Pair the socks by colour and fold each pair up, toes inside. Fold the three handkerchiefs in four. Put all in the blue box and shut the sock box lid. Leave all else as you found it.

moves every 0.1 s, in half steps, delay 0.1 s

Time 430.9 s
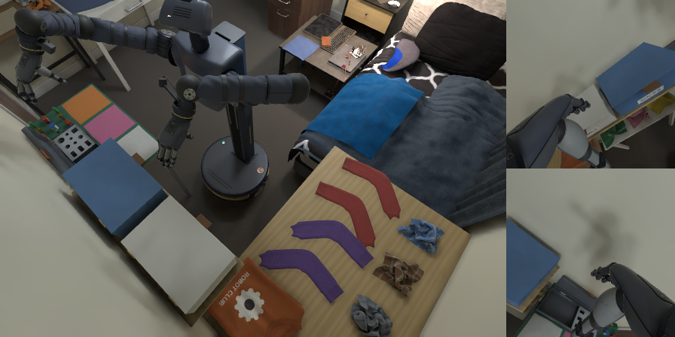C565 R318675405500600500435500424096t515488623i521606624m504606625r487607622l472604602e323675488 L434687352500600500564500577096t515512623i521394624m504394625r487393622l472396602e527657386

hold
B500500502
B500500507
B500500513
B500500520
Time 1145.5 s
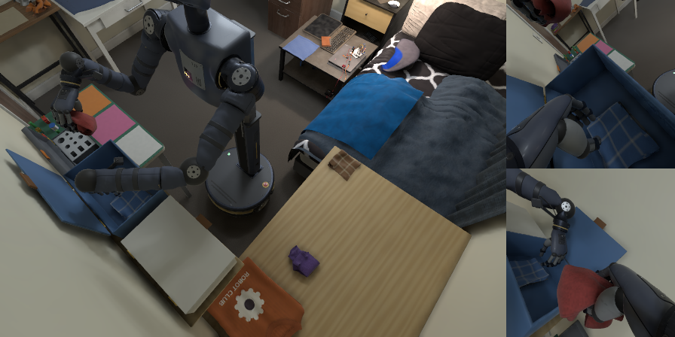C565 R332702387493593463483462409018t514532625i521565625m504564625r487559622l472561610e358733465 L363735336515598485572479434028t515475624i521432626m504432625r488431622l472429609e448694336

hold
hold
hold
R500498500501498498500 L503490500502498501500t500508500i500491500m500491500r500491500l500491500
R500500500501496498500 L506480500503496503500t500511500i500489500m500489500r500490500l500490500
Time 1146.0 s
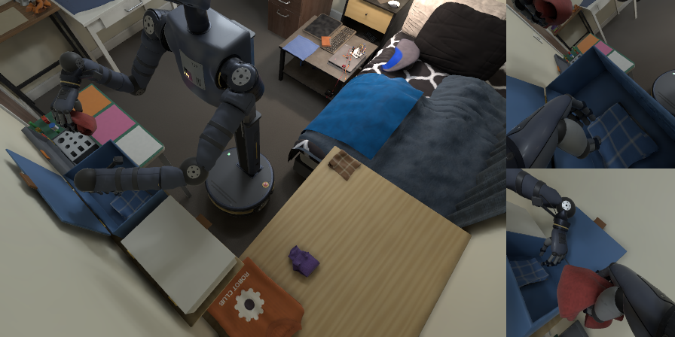C565 R332702387493593463484463409018t514532625i521565625m504564625r487559622l472561610e357733465 L363734336515598486573479434032t515477624i521430626m504429626r488429622l472427609e448693335

R501500498500494500500 L510474498503496503500r500491499l500492500
R501500498502494501500 L511472496502496501500l500496500
R501498498503494500500 L513468498500496503500r500498500
R503500497503494500500 L513466498502494504500
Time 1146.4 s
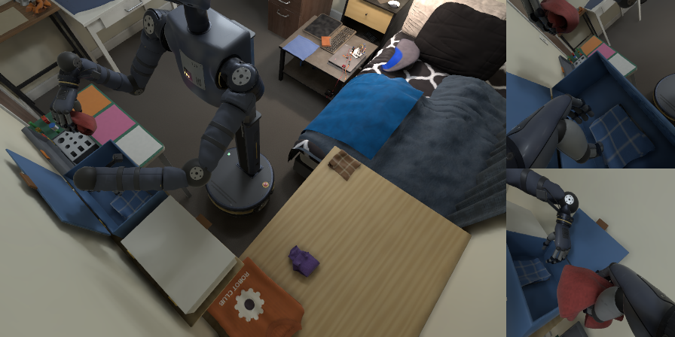C565 R332702387495593464488464408018t514532625i521565625m504564625r487559622l472561610e356732465 L365728336513598488575482436050t515486624i521421626m504421625r488420621l472418609e451692333

R504500495503494500500 L515466497505494504500
R504498495501492498500 L517464496505494504500
R504498493501492498500 L521464494503494503500
R504500493503492500500 L521462494503494503500
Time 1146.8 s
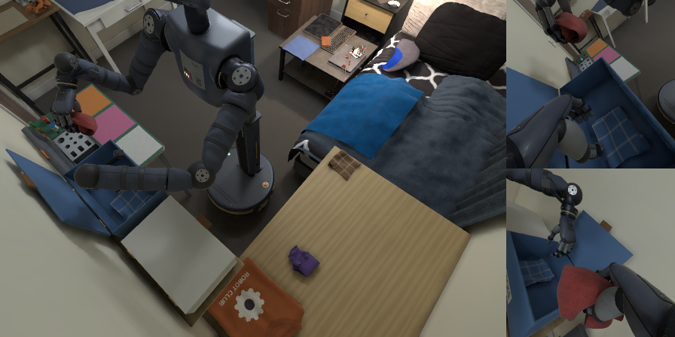C565 R333702386497594465492465407018t514532625i521565625m504564625r487559622l472561610e355731464 L368721335511599490578485439050t515486624i521421626m504421625r488420622l472418609e454691331

R505500491503490500500 L522464493505492504500
R505498491503490500500 L525464492503492505500e533490483
R506498490504486501500 L532466490503488505500
R509500487506482502500 L535466487505484507500
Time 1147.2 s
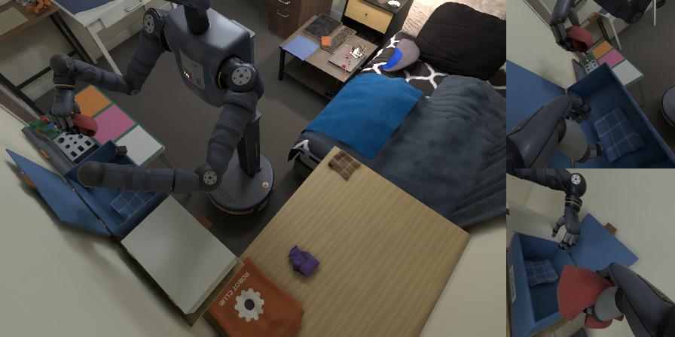C565 R334702384500595467499467405017t515532625i521565625m504564625r487559622l472561610e354729462 L374713333508599493582489444050t515486624i521421626m504421625r488420622l472418609e460690328

R511502481506480502500 L539468486505480510500
R512504476507476501500e494484474 L543466484505478512500
R515504473507474501500 L548468481505478512500
R518506470509474502500 L551470478505476512500
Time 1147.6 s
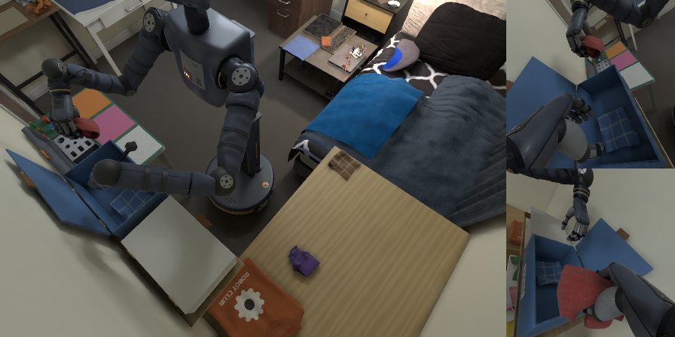C565 R336703380504596472516472405017t515532625i521565625m504564625r487559622l472561610e351726458 L382705330501600497590498457050t515486624i521421626m504421625r488420622l472418609e472690324

R517510467509474502500 L554472478506476511500
R516510466507474504500 L554474480506476511500
R517512465509474502500e487476478 L550478482505476512500
R517514465509476502500e482472484 L548480484504476511500
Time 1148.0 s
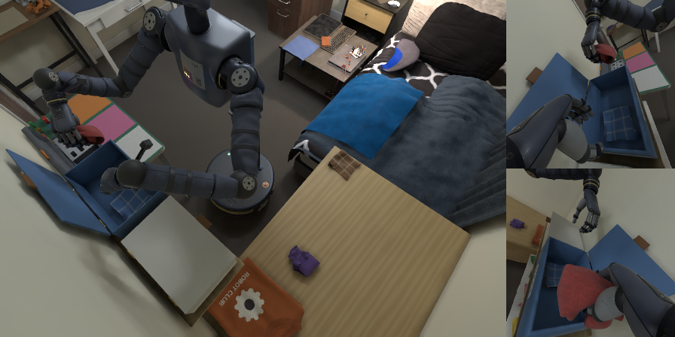C565 R341706372507598481538480410017t515532625i521565625m504564625r487559622l472561610e349720451 L395699325490599501597510477050t515486624i521421626m504421625r488420622l472418609e491691323

R516518466507474504500e489474480 L544484488504476511500
R516522466507474504500 L541488493504476511500
R517532462507474504500 L539492497502478510500
R518542460508474507500 L538494499499478510500
